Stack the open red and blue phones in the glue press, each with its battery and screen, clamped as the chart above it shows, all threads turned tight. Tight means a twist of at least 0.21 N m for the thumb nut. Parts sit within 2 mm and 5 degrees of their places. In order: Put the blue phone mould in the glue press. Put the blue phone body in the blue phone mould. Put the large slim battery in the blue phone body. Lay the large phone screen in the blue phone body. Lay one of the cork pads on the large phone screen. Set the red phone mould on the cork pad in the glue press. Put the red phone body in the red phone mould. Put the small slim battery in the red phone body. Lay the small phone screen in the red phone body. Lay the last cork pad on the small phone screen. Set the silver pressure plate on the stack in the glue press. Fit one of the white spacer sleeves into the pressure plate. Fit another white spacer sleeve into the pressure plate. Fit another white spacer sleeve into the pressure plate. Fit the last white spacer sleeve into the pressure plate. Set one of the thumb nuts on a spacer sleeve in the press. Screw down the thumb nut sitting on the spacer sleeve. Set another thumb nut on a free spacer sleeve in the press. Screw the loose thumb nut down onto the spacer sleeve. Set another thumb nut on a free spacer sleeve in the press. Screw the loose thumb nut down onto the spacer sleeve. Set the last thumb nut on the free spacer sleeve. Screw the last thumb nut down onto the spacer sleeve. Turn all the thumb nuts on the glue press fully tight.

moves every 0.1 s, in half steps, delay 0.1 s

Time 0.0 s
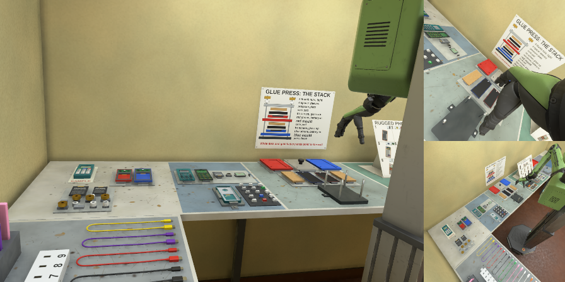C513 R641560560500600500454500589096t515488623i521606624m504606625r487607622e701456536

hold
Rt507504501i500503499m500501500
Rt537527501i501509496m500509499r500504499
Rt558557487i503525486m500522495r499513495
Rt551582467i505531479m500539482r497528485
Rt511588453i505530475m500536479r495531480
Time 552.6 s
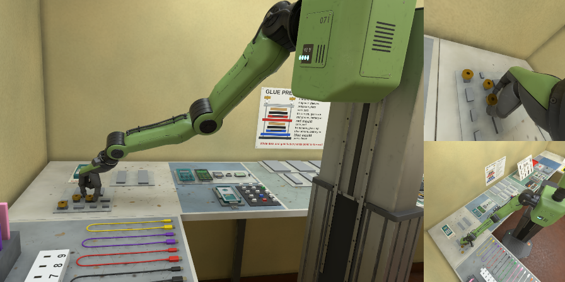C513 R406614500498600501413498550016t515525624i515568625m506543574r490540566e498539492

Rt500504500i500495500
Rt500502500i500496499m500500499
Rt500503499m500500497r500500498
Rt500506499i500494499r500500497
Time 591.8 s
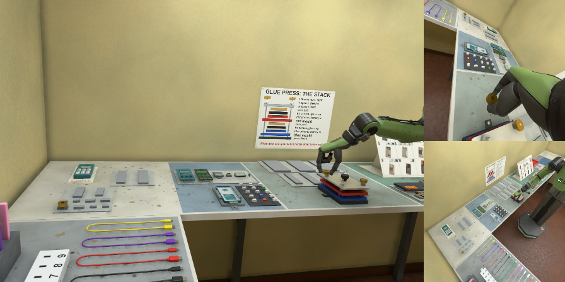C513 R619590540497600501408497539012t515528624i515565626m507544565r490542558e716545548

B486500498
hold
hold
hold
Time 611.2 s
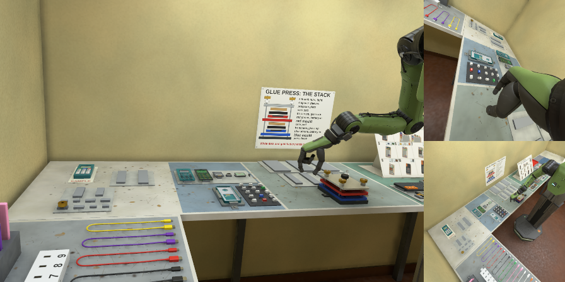C513 R590590535497600500405497530019t515524624i515570625m506543574r490540566e684538555

B568501515
B571501516
B572501516
B573501516
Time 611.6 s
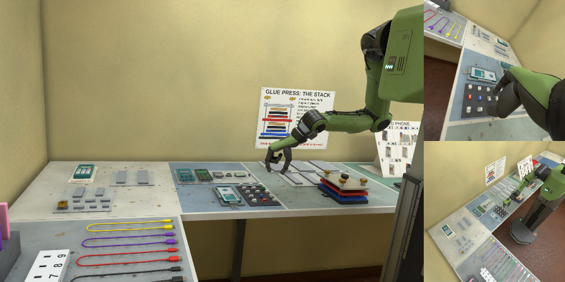C513 R557590529497600500403497525019t515524624i515570625m506543574r490540566e651538553

B574501517
B574501517
B572501517
B570501516
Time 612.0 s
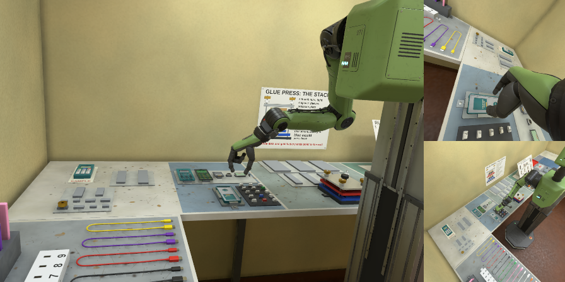C513 R523590522497600500402497520019t515524624i515570625m506543574r490540566e615538550

B567501515
B564501514
B560501514
B555501512
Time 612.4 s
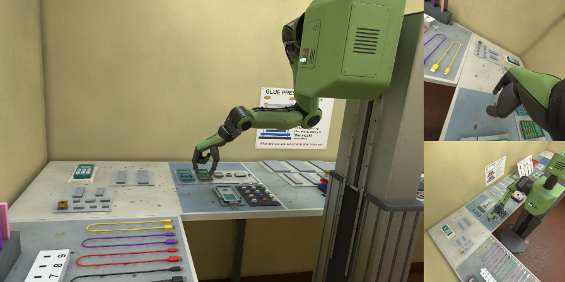C513 R493590513497600500401497516019t515524624i515570625m506543574r490540566e584538546

B549501511
B543501509
B537501507
B531500505
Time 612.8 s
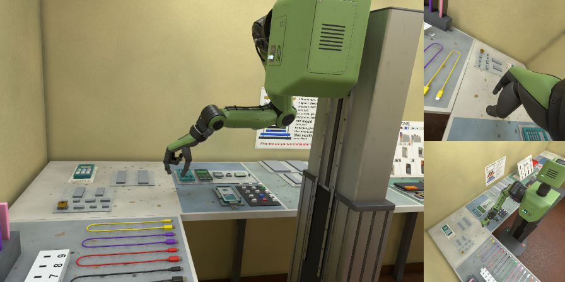C513 R473590506497600500401497513019t515524624i515570625m506543574r490540566e563538542

B523500504
B516500504
B508500503
hold
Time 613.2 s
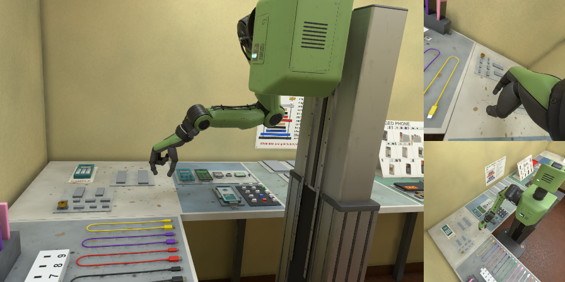C513 R465590504497600500401497512019t515524624i515570625m506543574r490540566e555538540

hold
R477504493500504500500
R445510485500506500500
R420514477500506500500
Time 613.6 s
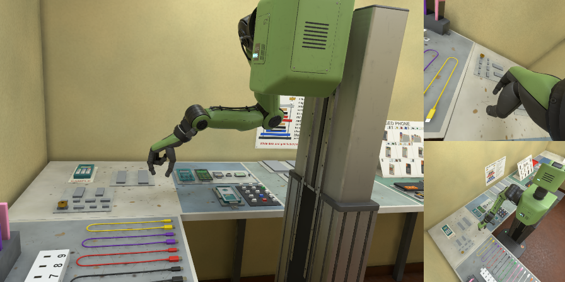C513 R460591503497600500401497515019t515524624i515570625m506543574r490540566e551543535

R407516474500504500500
R403516473
R401516474
R400516472500498500500
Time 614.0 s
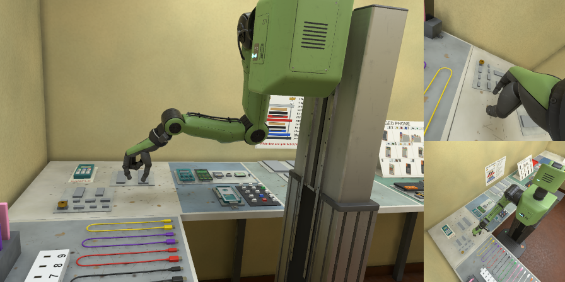C513 R440594497497600500401497516019t515524624i515570625m506543574r490540566e535553519

R398516473500496500500
R399516475501494502500
R401516474501494502500
R401516474500494500500
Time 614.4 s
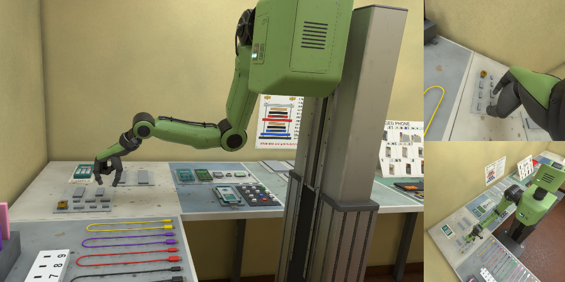C513 R418598491497600500401497512019t515524624i515570625m506543574r490540566e515555507

R401514474500494500500
R405514474501494502500
R413514477501494502500
R431514483501496502500
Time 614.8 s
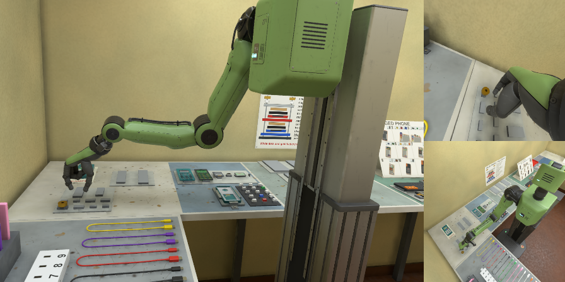C513 R398602485498600500400498508019t515524624i515570625m506543574r490540566e496550498

R449516488500496500500
R470522492
R485524496501498502500
R496518500
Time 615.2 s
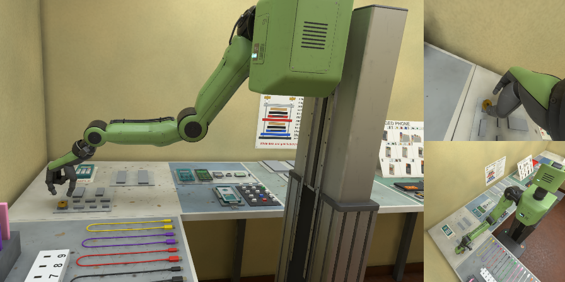C513 R390606483498600500400498505019t515524624i515570625m506543574r490540566e487546494

hold
hold
R500498500500500500500
R500500500
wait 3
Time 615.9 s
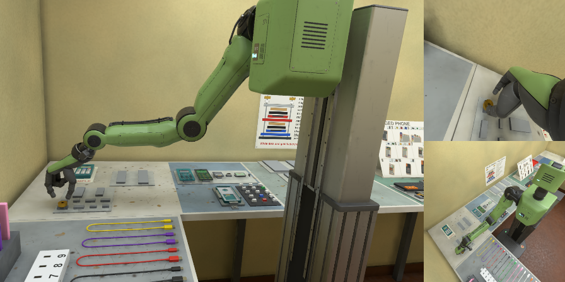C513 R390607483497600500400497505019t515524624i515570625m506543574r490540566e487546494

hold
R502508504
R503518507500502500500
R501524508
R501526506
R501522502
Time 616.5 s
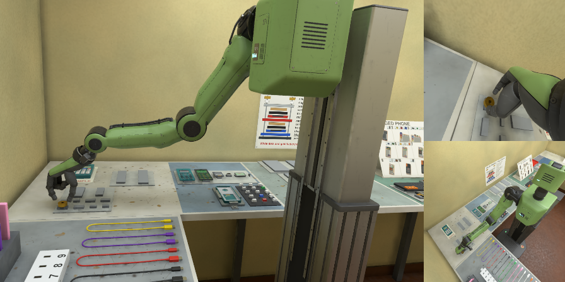C513 R390611485497600500400497506019t515524624i515570625m506543574r490540566e487545494

R500518500
R500510500
hold
hold
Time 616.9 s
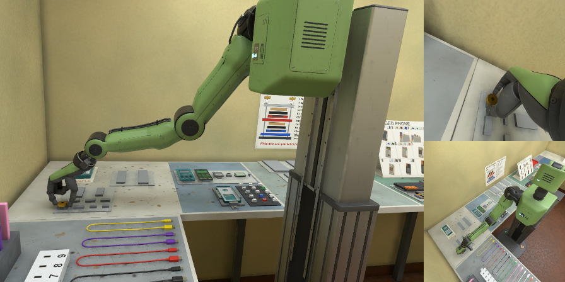C513 R390614485497600500400497506019t515524624i515570625m506543574r490540566e486545494

Rt500504500i500496500
Rt500505500i500494500
Ri501495499m500500499r500500499
Rt501507499i501493499m500500497r500500497
Rt501507498i501493498
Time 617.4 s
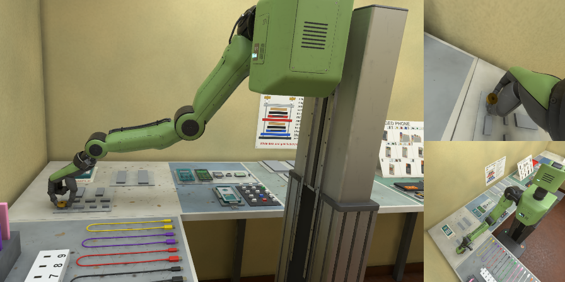C513 R391614485497600500400497506013t515527624i515566625m506543574r490540565e486545494

Rm500500497r500500497
Rt500507499m500500497r500500497
Rm500500497
Rm500500497r500500497
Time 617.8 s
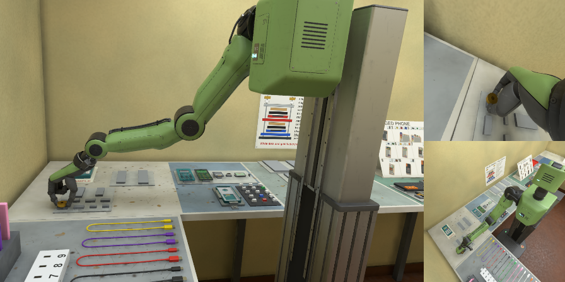C513 R391614485497600500400497506012t515528624i515565625m507544570r490540561e486545494

Rt501507498m500500497
hold
R499496498m500500497r500501499
R499474498
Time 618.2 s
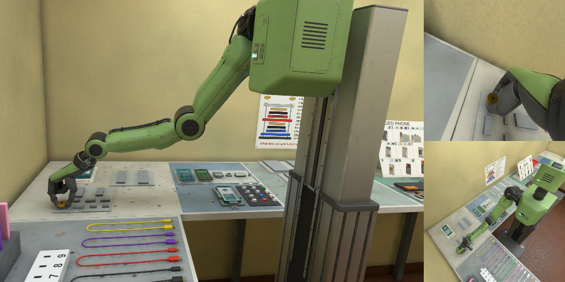C513 R391614485497600500400497506011t515528624i515565625m507544566r490540559e486545494

R502450499500502500500
R511442506500504500500t501506499m500501499r500501499
R528452514500506500500
R551466526500508500500
